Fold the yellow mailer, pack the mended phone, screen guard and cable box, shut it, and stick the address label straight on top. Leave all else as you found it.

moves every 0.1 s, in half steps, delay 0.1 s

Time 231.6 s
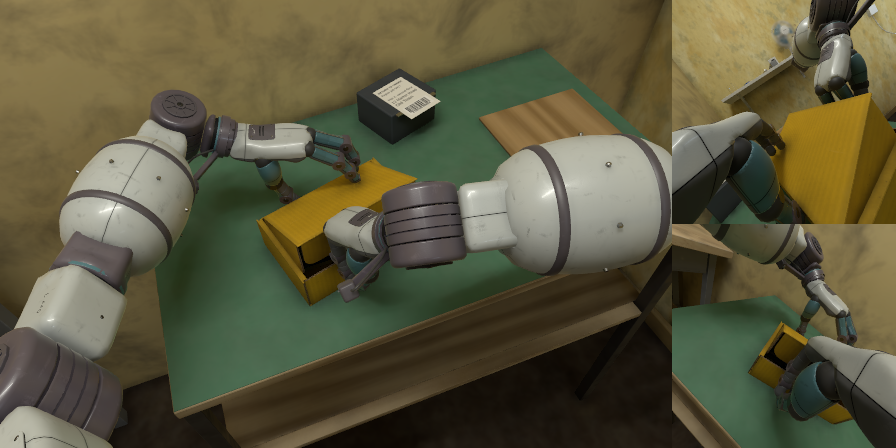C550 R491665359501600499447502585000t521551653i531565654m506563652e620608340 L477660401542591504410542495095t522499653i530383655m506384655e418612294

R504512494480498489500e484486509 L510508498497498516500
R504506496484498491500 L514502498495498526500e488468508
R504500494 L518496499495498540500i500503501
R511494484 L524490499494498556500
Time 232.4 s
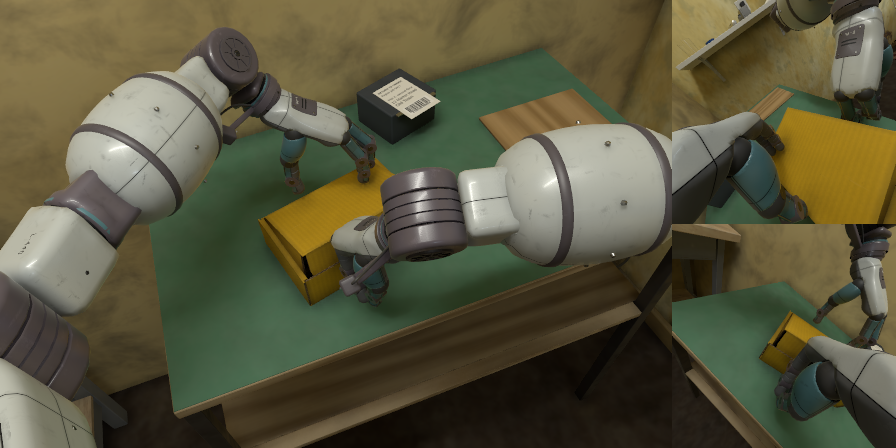C550 R496662351507599489447513584000t521551652i531565654m506567654e623605341 L482654399500600501400500492090t527495654i527385654m506384655e413596298

R509438480e506466510 L530530445497502518500t495504499i504502501
R504458490 L521536459497502518500
R502484500500500498500 L515540472495504520500i505502501
R502500504 L507542484495504520500i506501501
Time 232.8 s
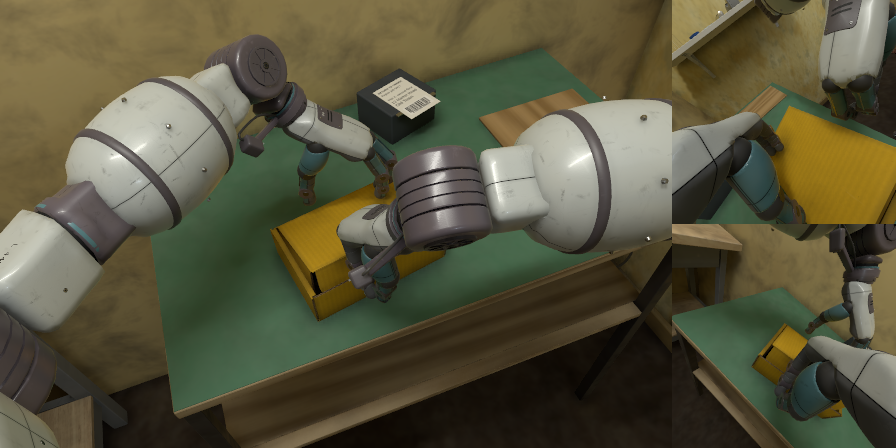C550 R498652347507599489447513584000t521551652i531565654m506567654e624600342 L487654390495600501401495491094t522499654i526385654m506384655e410595295

R500500506 Li506502501
Li506502501
Li506503501
L496542496
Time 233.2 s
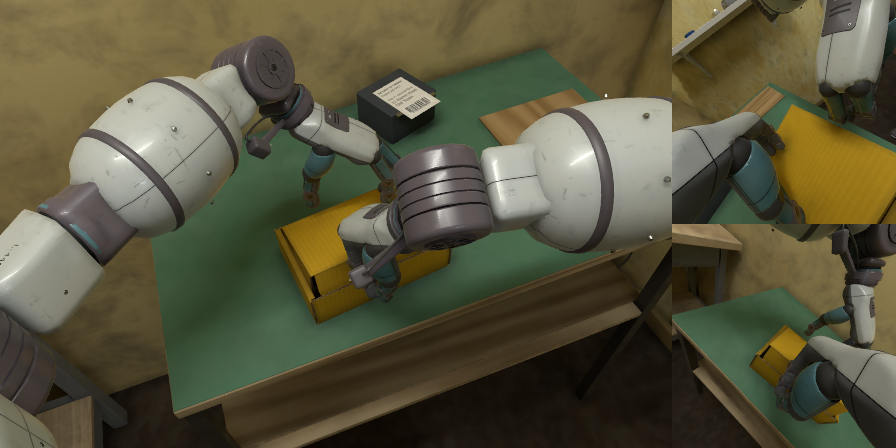C550 R498652347508599488447514584000t521551652i531565654m506567654e623600342 L488654389494600500401494491095t521499654i530383654m506384655e410595295

hold
R500498506
R500498508 Li504505501
hold
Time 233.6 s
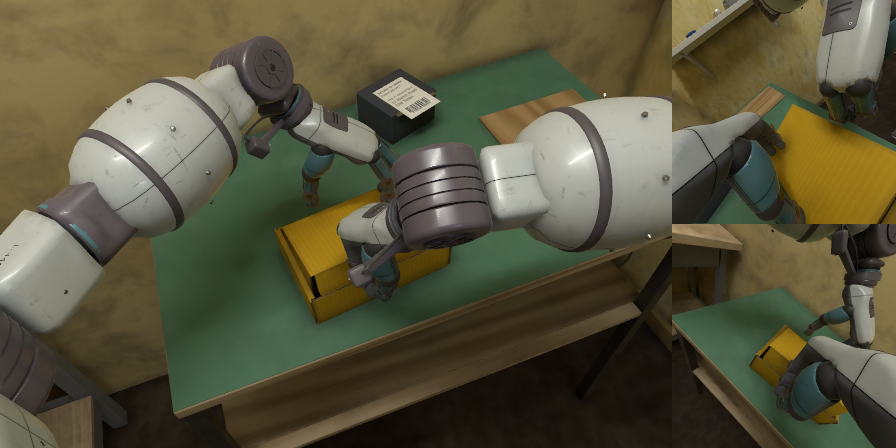C550 R498652347508599489447514584000t521551652i531565654m506567654e623600342 L488654389494600500401494491095t521499654i530383654m506384655e410595295

hold
hold
R501490526506506502500
R502478548510512506500
R502470568514518508500 Li504505502
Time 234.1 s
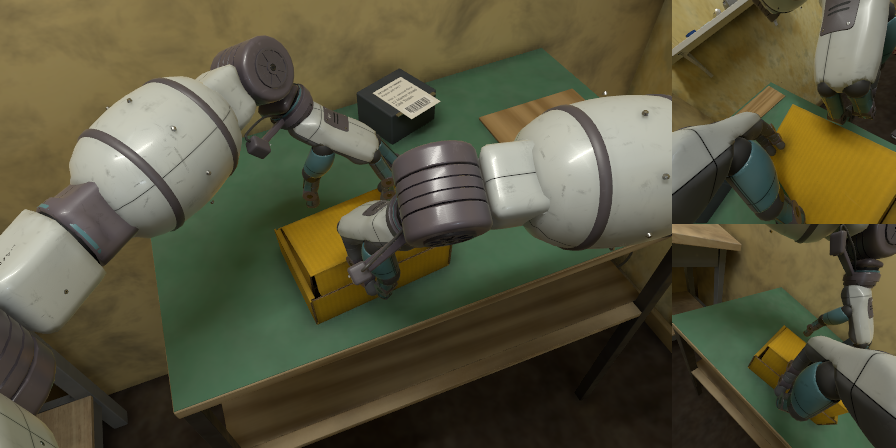C550 R498651351506599491449511585000t521551652i531565654m506567654e624599342 L488654389494600500401494491095t521499654i530383654m506384655e410595295

R502472574516518509500e508486502 Li503506502
R500484572512514506500
R498500564506508504500
R496518546
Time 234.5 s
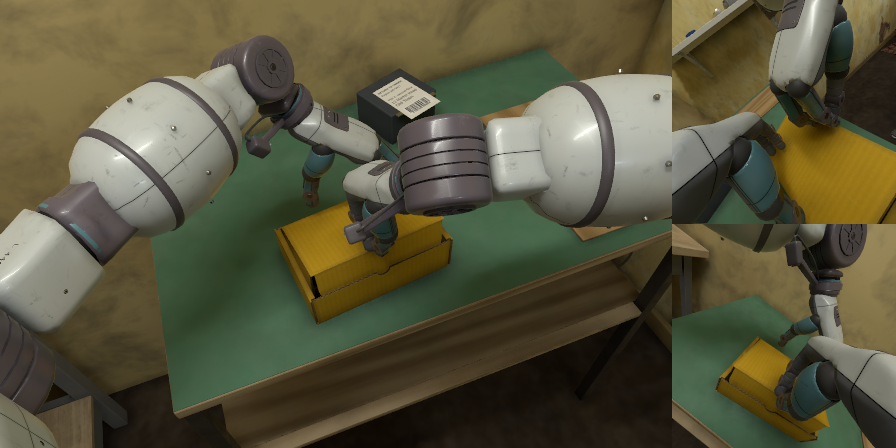C550 R498645365500600499458501591000t521551652i531565654m506567654e625598342 L488654389494600500401494491095t521499654i530384655m506384655e410595295

R497526528502500500500
R499534516t500509498i499496500m500499500
R502542510t500512497i499498500 Li504506501
R504548508i499497499
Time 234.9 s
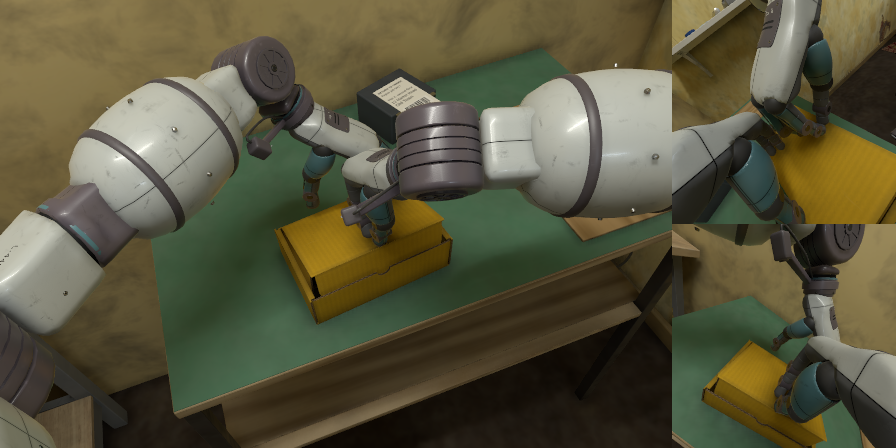C550 R498646368500600499459500591000t521545654i530563654m506567654e625598342 L488654389493600501401493490095t521499654i529384655m506384655e410595295

R504554508i500497499
R504554510e506518494 Li506506501
hold
hold
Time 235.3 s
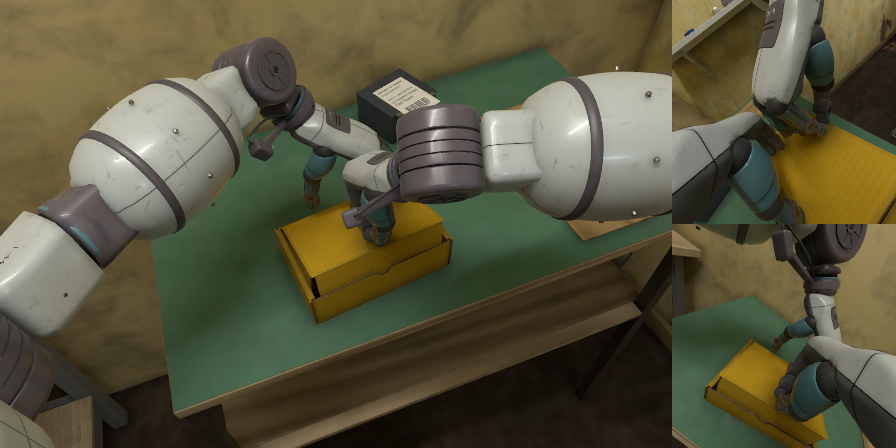C550 R498647367500600499459501591000t521548653i530562654m506566654e625598343 L488654389493600501401493490095t521499654i528384655m506384655e410595295

hold
hold
Li507506501
hold
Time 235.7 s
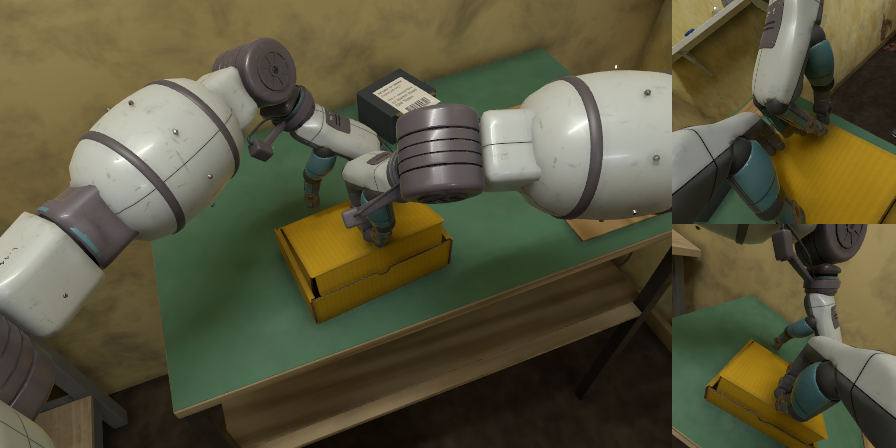C550 R498647367500600499459501591000t521548654i530562654m506566654e625598343 L488654389493600501401493490095t521499654i529384654m506384655e410595295

R504544514 L494536500496506512500
R504532512 L496528500498504510500
R504520510 L498518500498502508500
R504510506 L498508498500502506500i506506501
